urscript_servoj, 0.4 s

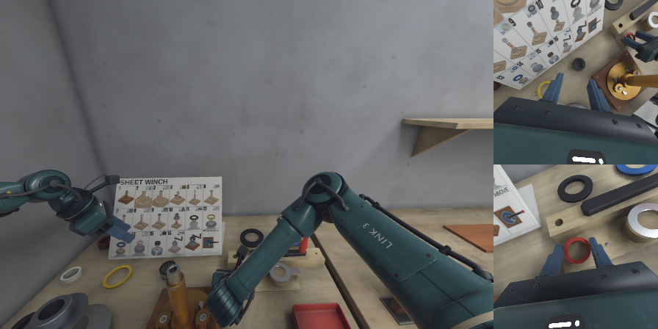R joints 95 13 -131 110 -139 85 140, 487 -120 37, 69 -33 -64, -43 -90 0, 50. L joints 108 44 -111 82 -59 59 -34, 576 182 206, 21 -45 -87, -90 -44 1, 46. Torso joints 432. Base. Head -18 19. Camera 118 -28 542, 90 -28 -33, -30 -95 0
servoj([1.6653, 0.2233, -2.2862, 1.9127, -2.4328, 1.4918, 2.4382]) # right
rq_move(139) # right
servoj([1.8916, 0.7713, -1.9398, 1.4390, -1.0327, 1.0225, -0.5918]) # left
rq_move(148) # left
set_torso([0.432])
set_base([0.000, 0.000, 0.0000])
set_head([-0.3059, 0.3399])

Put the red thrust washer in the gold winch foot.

servoj([1.8591, 0.2905, -2.2138, 2.0776, -2.3400, 1.4795, 2.3259]) # right
rq_move(162) # right
servoj([1.8927, 0.7714, -1.9395, 1.4389, -1.0323, 1.0238, -0.5916]) # left
set_base([0.000, 0.000, -0.0002])
